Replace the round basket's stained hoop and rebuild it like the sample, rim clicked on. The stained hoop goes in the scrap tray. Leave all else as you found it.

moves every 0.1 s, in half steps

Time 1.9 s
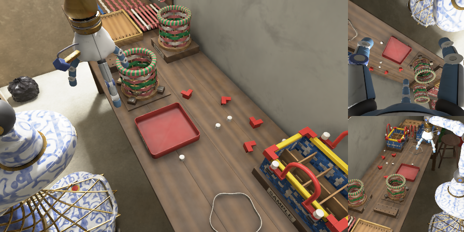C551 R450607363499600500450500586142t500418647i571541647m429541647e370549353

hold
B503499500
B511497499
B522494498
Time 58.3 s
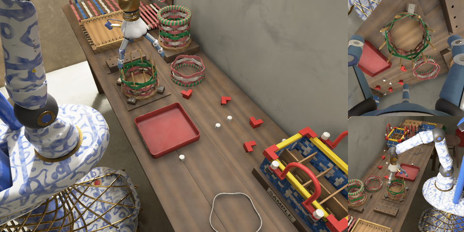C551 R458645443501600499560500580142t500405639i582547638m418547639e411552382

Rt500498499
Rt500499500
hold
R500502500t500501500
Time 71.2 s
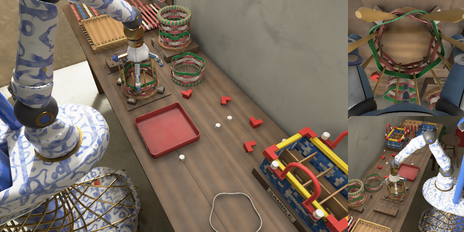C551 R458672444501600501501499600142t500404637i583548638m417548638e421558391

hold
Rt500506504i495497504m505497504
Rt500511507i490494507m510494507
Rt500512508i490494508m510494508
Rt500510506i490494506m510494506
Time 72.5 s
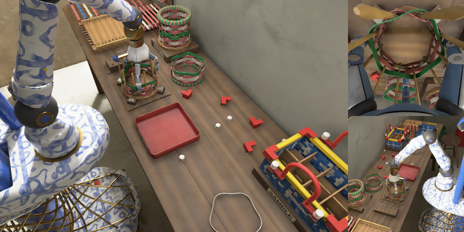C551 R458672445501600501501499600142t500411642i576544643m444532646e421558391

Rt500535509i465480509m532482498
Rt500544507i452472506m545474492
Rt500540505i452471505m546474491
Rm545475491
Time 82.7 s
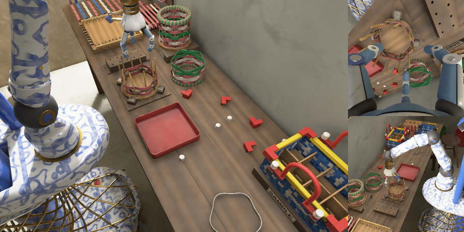C551 R455647456500600499560501580090t500440647i543525647m457524647e415556391

R496500517t500509500i490494500m510494500
R498502515t500510500i490494500m511494500
R496502517t500510500i490494500m511494500
R495500515t500510500i489494500m511494500
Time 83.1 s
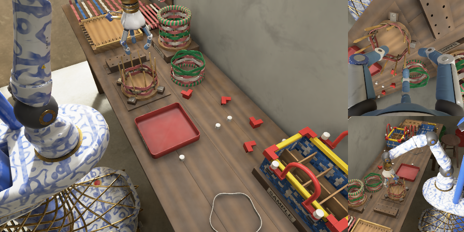C551 R454647460499600499560501580064t500452647i532518647m469518647e416557393

R496500514501500501500t500512500i489494500m511494500
Rt500512500i489494500m511494500
R500500503t500512500i489494500m511494500
Rt500513500i489494500m511494500
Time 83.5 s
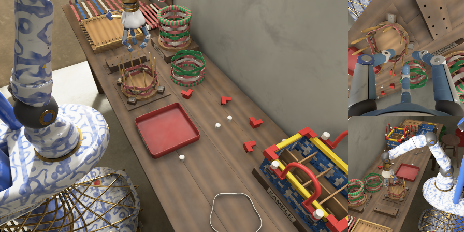C551 R454647461499600499560501580036t500466647i520511647m481511647e417558394

Rt500513500i495497500m505497500
Rt500513500i495497500m505497500
Rt500513500
Rt500504498i492495497m508495497
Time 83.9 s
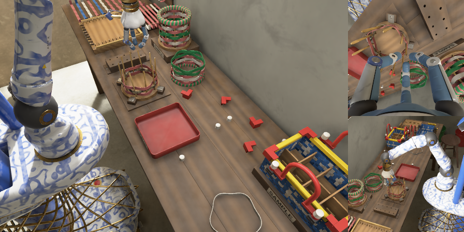C551 R454647461499600499560501580017t500482647i514508647m487508647e417558394

Rt500513493i480488488m519489488
Rt500502499i499499499m501499499
Rt500510497i492496495m507496495
Rt500513494i484493489m515493489
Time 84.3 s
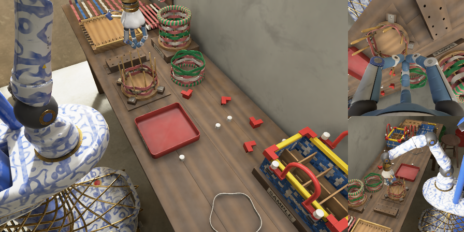C551 R454647461499600499560501580000t500489644i507503643m494502643e417558394

Rt500516492i480490486m519490486
Rt500494503i505504503m495504503
Rt500494504i508505504m492506504
Ri508505504
hold
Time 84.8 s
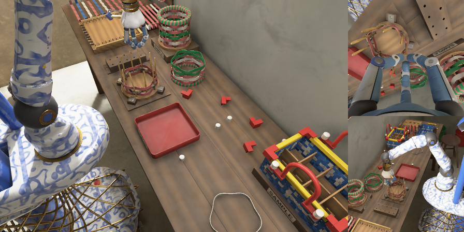C551 R454647461499600499560501580010t500486646i511506645m489506646e417558394

Rt500503500i498499501m502499501
Rt500505500
Rt500505500i496498500m504498500
Rt500505500i495498500m505498500
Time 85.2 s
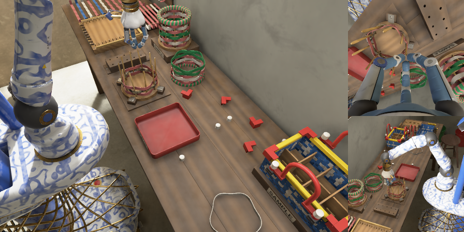C551 R454647461499600499560501580006t500490647i510505647m490505647e417558394

Rt500505500i495498500m505498500
Rt500505500i495498500m504498500
Rt500503499i496498498m504498498
Rt500505498i494496497m506496497
Ri494496496
Ri494496497m506496497
hold
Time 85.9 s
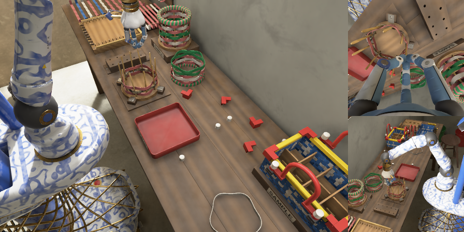C551 R454647461499600499560501580000t500493647i507504647m493504647e417558394

R500506500
R500516500
R500520500
R500516500e495504507
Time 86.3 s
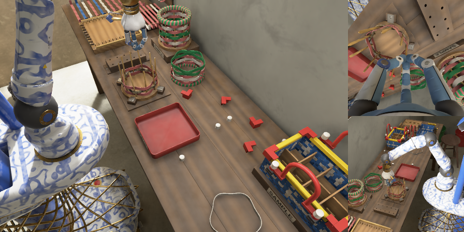C551 R454650461499600499560501580000t500493647i507504647m493504647e417558395

R501510499
R504506499
R507502499
R508500500t500505497i493496496m506496496
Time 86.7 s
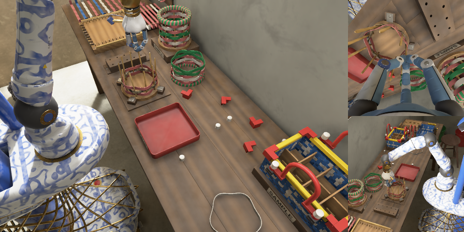C551 R455651461499600499560501580000t500495647i505503646m496503646e417559396

R510502499m506496496
R511502501
R508504500
R506508500
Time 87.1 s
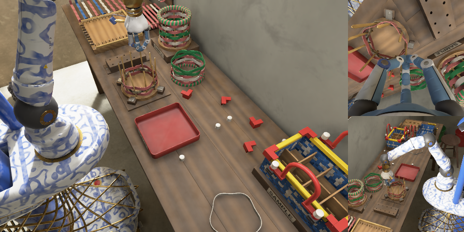C551 R457652461499600499560501580000t500495646i505502646m495502646e418559397

R501510499
R500516500
R500518500
hold
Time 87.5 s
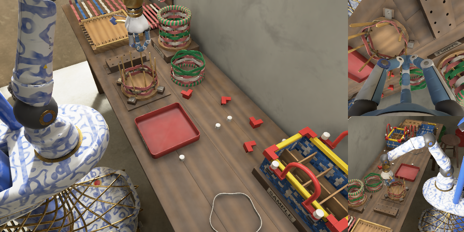C551 R457652461499600500560500580000t500495646i504502645m495502645e418559397

hold
R500508500
R499500499
R499492499
R499482496
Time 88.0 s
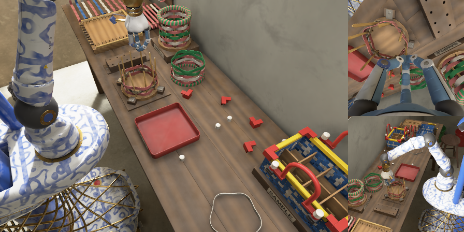C551 R457651461499600499560501580000t500494646i505503646m494503646e418559396

R497478481t500506497m508496496
R493478463t500507497i491495495m509495495
R489486443t500508496i490494494m510494494
R484496428t500510495i488493493m512493493
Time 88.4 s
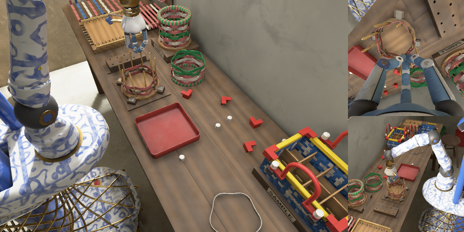C551 R455647452499600500560501580000t500493647i506503647m494503647e414555390

R484500423t500511494i487492491m513493492
R484500420t500512494i486492491m514492491
R484500423t500510495i489493493m511494493
R484500426t500504498i495497497m505498497
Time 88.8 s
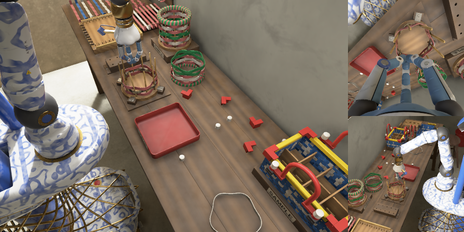C551 R451647434499600500560500580000t500494647i506504647m494503647e407551377

R488500438i496498497
R491500457
R496500477
hold
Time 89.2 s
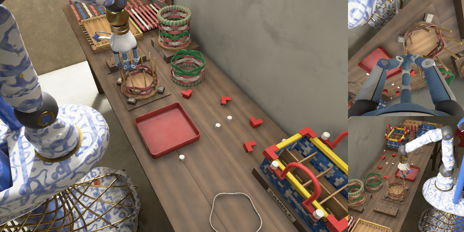C551 R450647426499600500560501580000t500493647i506504647m493504647e402549370

hold
hold
R501510501
R501520501
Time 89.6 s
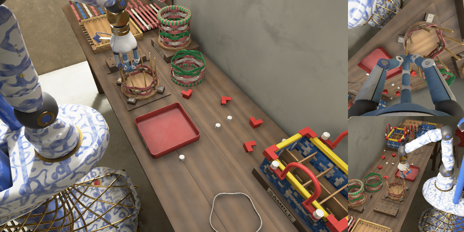C551 R450649426499600499560501580000t500493647i506504647m493504647e402549371

R500520503t500503497
R500514500
R503508497
R507504499t500504498
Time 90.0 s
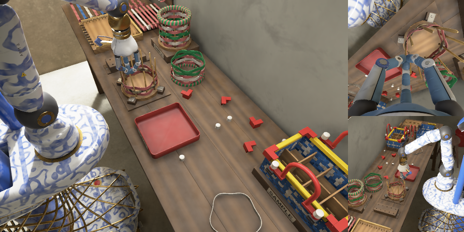C551 R450651426499600499560501580000t500493646i506503647m494504647e404550372

R509500498
R509500498t500506498i492496496m508496496
R509502498
R509502498
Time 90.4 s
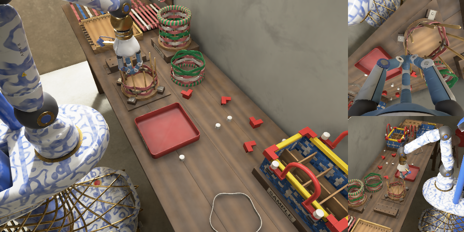C551 R452652426499600500560501580000t500495646i504503646m496503646e404550373

R504506499t500505498
R503512500t500505498m506496497
R500516500
R500520500i494496497
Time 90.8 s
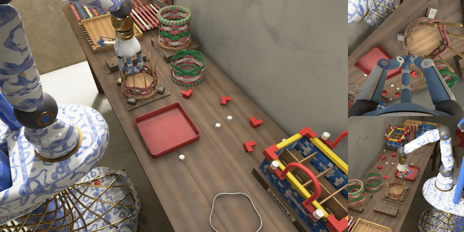C551 R453652426499600500560501580000t500496646i504503646m496502645e405550373

R500520500
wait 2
R500512500
R500504500
R500496500
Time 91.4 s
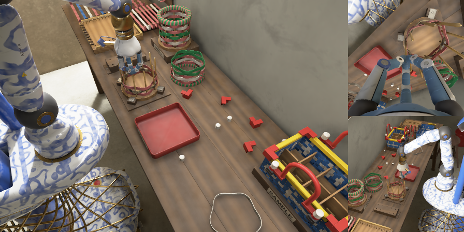C551 R453651426499600500560501580000t500495646i504503646m496503646e405550373

R499490499
R500482500i493496496
R500474503t500505497i494496496m506497496
R504476513t500484505i513507504m487507504
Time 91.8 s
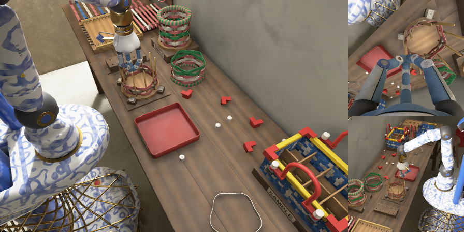C551 R453647426499600500560501580000t500493647i506504647m494503647e404550372

R510482529499500499500t500441505i550529504m450529504
R517490555t500417493i571541494m429541494
R522496572500500497500t500435490i563537489m437537489
R519500563t500459484i541524484m459524484
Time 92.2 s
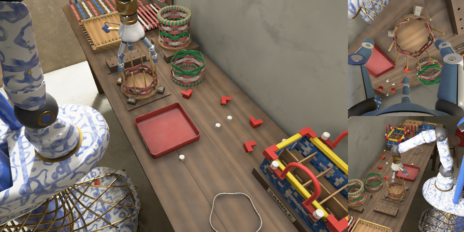C551 R457645439500600499560501580142t500415644i571541645m429541645e409551379

R513500542t500484492
R505500520
hold
R500500500t500498499
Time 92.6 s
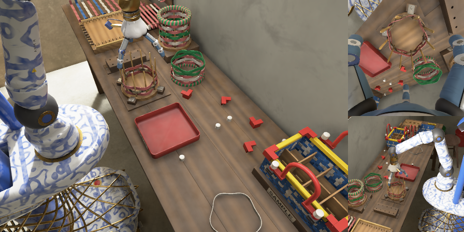C551 R458645443500600499560501580142t500404639i583548638m417548638e411553383

Rt500500499
hold
R500502500
R500520500
R501540499
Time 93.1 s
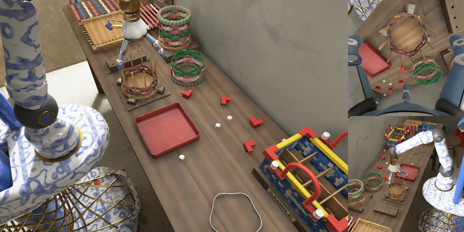C551 R458647443500600499560500580142t500404638i583548638m417548638e412553383

R501552499
R500560500
R500564500
R500564500
